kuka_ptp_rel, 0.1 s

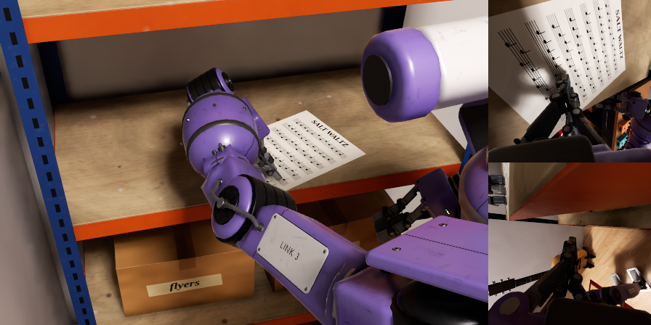R joints -17 4 46 120 77 -81 19, 265 -374 868, 68 41 -60, -52 -31 -80, 0. L joints 86 -9 -34 36 66 -86 13, 513 -325 964, -30 -42 -86, -51 -69 51, 0. Torso joints 512. Camera 69 535 1741, 40 -67 -62, -86 -51 1

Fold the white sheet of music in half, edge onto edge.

L: PTP_REL {A1 -0.05, A2 -0.53, A3 -0.99, A4 1.09, A5 -0.32, A6 -1.46, A7 -1.27}
L: GRIP(0.3)
